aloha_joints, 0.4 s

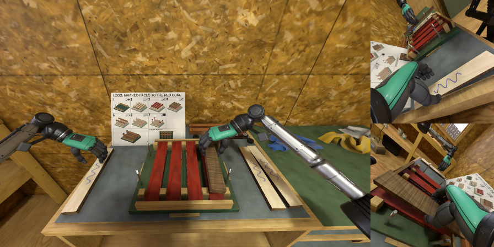R joints 58 40 -42 89 101 -81 -56, 503 -105 507, 1 20 -98, -3 98 20, 41, tips 16 19 124, 21 76 125, 3 76 125, -13 75 122, -28 71 110. L joints 56 56 -35 61 101 -96 -87, 510 402 453, 1 -5 -100, -10 99 -5, 56, tips 15 -11 124, 21 -82 125, 4 -82 125, -12 -83 122, -27 -84 109. Torso joints 274. Base. Head 0 26. Camera 135 1 871, 85 0 -52, 0 -100 0
[0.979, 0.970, -0.614, 1.067, 1.769, -1.672, -1.510, 0.58, 0.015, -0.011, 0.124, 0.021, -0.082, 0.125, 0.004, -0.082, 0.125, -0.012, -0.083, 0.122, -0.027, -0.084, 0.109, 1.008, 0.698, -0.735, 1.557, 1.757, -1.406, -0.979, 0.43, 0.016, 0.019, 0.124, 0.021, 0.076, 0.125, 0.003, 0.076, 0.125, -0.013, 0.075, 0.122, -0.028, 0.071, 0.110, 0.274, 0.000, 0.000, 0.000, 0.000, 0.452]

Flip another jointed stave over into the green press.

[0.976, 0.972, -0.613, 1.069, 1.770, -1.671, -1.512, 0.58, 0.015, -0.011, 0.124, 0.021, -0.082, 0.126, 0.004, -0.082, 0.126, -0.012, -0.083, 0.122, -0.027, -0.085, 0.109, 0.983, 0.697, -0.735, 1.554, 1.754, -1.388, -1.001, 0.28, 0.017, 0.061, 0.107, 0.021, 0.051, 0.118, 0.004, 0.062, 0.121, -0.012, 0.069, 0.121, -0.028, 0.071, 0.110, 0.274, 0.000, 0.000, 0.000, 0.000, 0.452]
